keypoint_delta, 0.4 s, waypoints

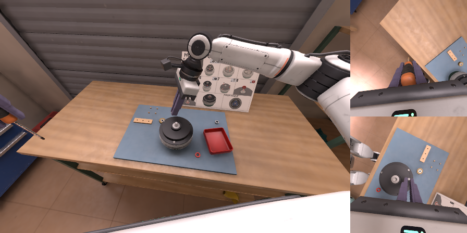R -3 360 343, -28 96 -4, -16 -1 99, 8. L -445 238 201, 0 100 0, 67 0 74, 29. Base. Head -8 49. Camera 510, 0 75 66, 100 0 0

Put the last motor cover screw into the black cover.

R574525487506500489497500478 L500500500481499479519499521 B500500500
